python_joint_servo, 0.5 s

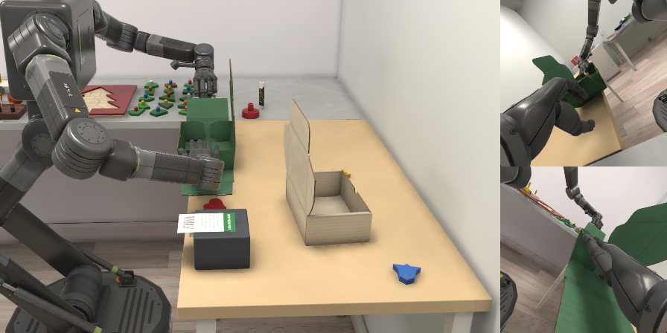R joints 40 54 -67 87 142 -59 -101, 365 -148 797, -9 56 -82, -2 83 56, 30, tips 56 104 74, 26 145 95, 4 153 102, -17 144 97, -40 123 86. L joints 25 65 -37 94 135 -68 -95, 375 250 872, 6 -50 -87, 3 87 -50, 48, tips 15 -16 124, 24 -78 125, 6 -78 125, -10 -40 66, -22 -39 60. Torso joints 297. Base. Camera 428 -1575 1455, 5 91 -40, 100 -5 1
right.servo_j([0.703, 0.938, -1.165, 1.515, 2.479, -1.025, -1.754])
right.gripper.move(0.030)
right.move_thumb(0.056, 0.104, 0.074)
right.move_index(0.026, 0.145, 0.095)
right.move_middle(0.004, 0.153, 0.102)
right.move_ring(-0.017, 0.144, 0.097)
right.move_little(-0.040, 0.123, 0.086)
left.servo_j([0.442, 1.134, -0.640, 1.642, 2.349, -1.185, -1.653])
left.gripper.move(0.048)
left.move_thumb(0.015, -0.016, 0.124)
left.move_index(0.024, -0.078, 0.125)
left.move_middle(0.006, -0.078, 0.125)
left.move_ring(-0.010, -0.040, 0.066)
left.move_little(-0.022, -0.039, 0.060)
torso.move(0.297)
base.move(0.000, 0.000, 0.000)

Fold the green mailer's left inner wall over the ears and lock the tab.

right.servo_j([0.695, 0.931, -1.172, 1.510, 2.460, -1.010, -1.766])
right.gripper.move(0.027)
right.move_thumb(0.055, 0.104, 0.075)
right.move_index(0.028, 0.139, 0.102)
right.move_ring(-0.018, 0.145, 0.097)
right.move_little(-0.041, 0.121, 0.086)
left.servo_j([0.460, 1.017, -0.640, 1.738, 2.354, -1.086, -1.566])
left.gripper.move(0.049)
left.move_thumb(0.015, -0.015, 0.124)
left.move_index(0.024, -0.078, 0.126)
left.move_little(-0.021, -0.039, 0.060)
